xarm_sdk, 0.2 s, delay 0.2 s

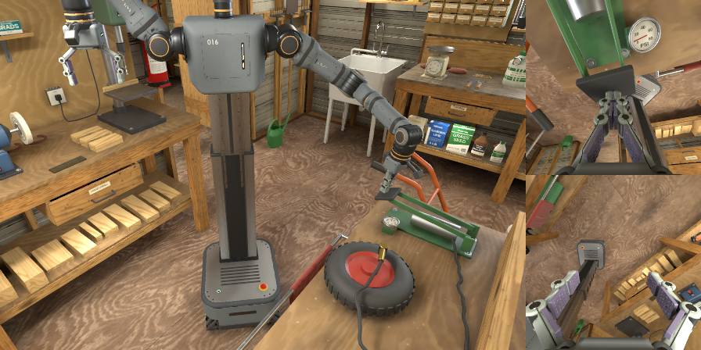R 402 -337 553, 0 0 -100, 0 -100 0, 106. L 351 545 118, -15 -9 -98, 50 -87 0, 0. Camera 1312 -6 814, -84 9 -53, 11 99 -1
right.set_servo_cartesian([402.0, -337.3, 553.3, 180.0, 0.1, 0.0])
right.set_gripper_position(850)
left.set_servo_cartesian([351.0, 545.5, 118.1, 179.9, 10.2, 30.0])
left.set_gripper_position(0)

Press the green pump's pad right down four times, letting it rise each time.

right.set_servo_cartesian([402.1, -337.2, 553.4, 180.0, 0.0, 0.0])
left.set_servo_cartesian([348.3, 543.1, 92.5, 179.7, 10.3, 29.9])
